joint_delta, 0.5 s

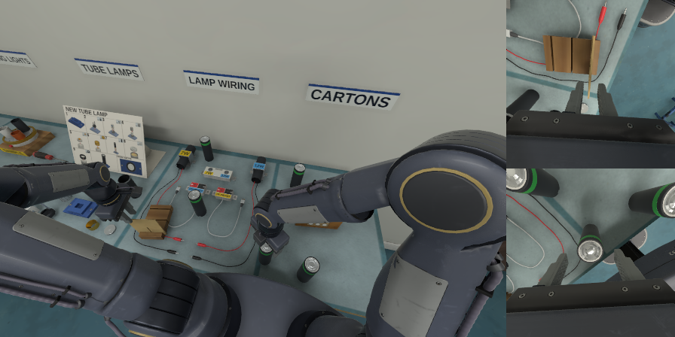R joints -47 40 0 121 -23 37 104, 278 36 168, 0 0 -100, -59 -81 0, 74. L joints 94 17 45 112 -36 45 -105, 249 512 166, 0 0 -100, -97 -23 0, 22. Torso joints 590. Base. Camera 46 22 800, 62 16 -76, 25 -97 0

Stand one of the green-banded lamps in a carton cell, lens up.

R500505498501498494501500 L496500498506496495507500 B500500500
